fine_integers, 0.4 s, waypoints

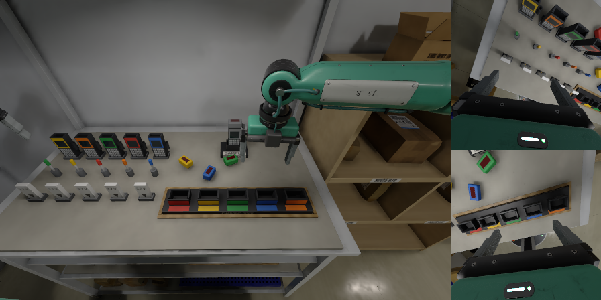R 495 -76 220, 0 0 -100, 0 -100 0, 110. L 465 629 265, 16 -4 -99, 36 -93 10, 110. Base. Camera 137 8 571, 74 5 -67, 7 -100 0
49488,-7583,22033,31404,-16,-22,11000,46480,62877,26477,30055,5811,2284,11000,0,0,0

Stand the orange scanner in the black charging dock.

49488,-7585,22024,31395,-15,-7,11000,45969,66495,21650,29409,6134,1919,11000,1,-6,0
